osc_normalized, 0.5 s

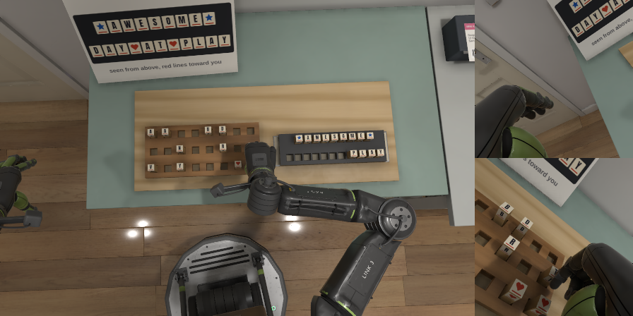R 460 -188 76, -1 0 -100, 99 -17 -1, 20, tips 15 22 124, 15 71 126, 7 43 74, -10 40 66, -21 39 60. L 481 313 244, 0 0 -100, -100 0 0, 96, tips 15 12 123, 21 -106 124, 4 -106 125, -13 -107 122, -28 -104 102. Base. Camera 329 -125 1060, 15 -3 -99, -20 -98 -1

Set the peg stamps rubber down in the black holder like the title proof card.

[-0.002, 0.001, -0.078, -0.004, -0.012, 0.000, 0.73, 0.001, 0.026, -0.001, 0.000, -0.044, -0.001, 0.000, 0.000, 0.000, 0.000, 0.000, 0.000, 0.000, 0.000, 0.000, 0.000, 0.000, 0.000, 0.000, 0.000, 0.000, -1.00, 0.000, 0.000, 0.000, 0.000, 0.000, 0.000, 0.000, 0.000, 0.000, 0.000, 0.000, 0.000, 0.000, 0.000, 0.000, 0.000, 0.000, 0.000]
